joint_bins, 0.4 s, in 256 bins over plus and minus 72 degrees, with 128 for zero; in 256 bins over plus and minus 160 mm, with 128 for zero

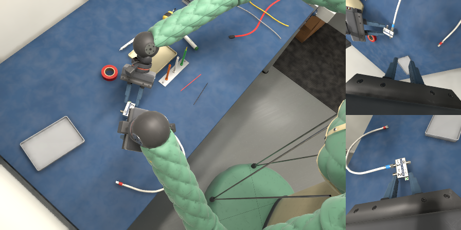R joints 65 20 -93 82 103 -49 120, 735 156 66, -20 62 -76, 95 31 0, 29. L joints 8 19 0 128 26 -107 44, 653 309 219, 42 -11 -90, -41 86 -30, 30. Torso joints 844. Camera 457 593 1112, 11 -41 -90, -83 -54 14

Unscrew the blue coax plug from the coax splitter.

136 120 128 121 132 113 125 0 131 119 126 129 120 129 141 71 128
